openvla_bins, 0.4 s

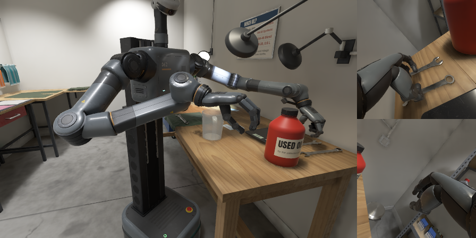R 189 20 476, 50 87 -1, 71 -42 -56, 20, tips 17 29 124, 25 65 125, 6 65 124, -14 66 121. L 616 77 815, 0 95 31, -37 -29 88, 19, tips 18 -22 107, 26 -71 109, 6 -44 75, -13 -40 66. Base. Camera 389, 0 -95 -31

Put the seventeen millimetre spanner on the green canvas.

128 128 128 128 128 128 52 128 128 128 128 128 128 128 128 128 128 128 128 144 146 104 128 133 129 51 128 128 128 128 128 128 128 128 128 128 128 128 128 128 128
